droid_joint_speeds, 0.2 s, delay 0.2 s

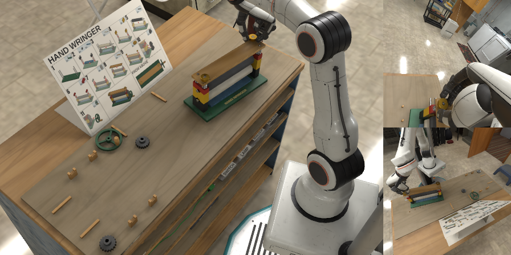R joints 39 20 84 -70 111 78, 397 -442 196, -1 1 -100, -86 -52 0, 22, tips 22 42 176, 34 88 178, 9 82 178, -15 61 79, -31 60 72. Torso joints 410. Camera 212 754 1172, 20 -59 -78, -94 -33 1

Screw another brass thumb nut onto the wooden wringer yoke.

[0.14, -0.57, 0.69, 0.46, -1.45, -0.74, 0.74, -0.002, -0.002, 0.000, 0.000, 0.012, -0.002, 0.002, 0.055, -0.006, 0.002, -0.010, 0.032, -0.001, -0.007, 0.028, 0.000]
